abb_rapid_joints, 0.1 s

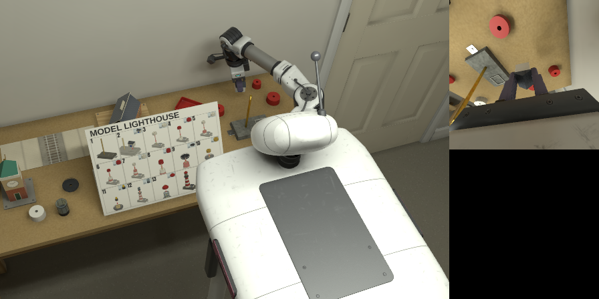R joints 51 104 -97 78 -84 95 -52, 815 -168 111, -5 -21 -98, 98 -21 -1, 30. Torso joints 634. Base. Camera -449 451 1548, 55 -26 -79, -33 -94 7
MoveAbsJ [50.9,104.4,-96.6,78.1,-84.0,94.5,-51.9], vmax, fine, tool0;
g_MoveTo 29.9;
Set_torso [634.3];
Set_base [0.0,0.0,0.0];

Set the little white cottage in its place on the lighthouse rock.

MoveAbsJ [51.2,104.9,-96.6,77.6,-82.1,96.1,-42.9], vmax, fine, tool0;
g_MoveTo 20.1;
Set_base [-0.1,0.0,0.0];
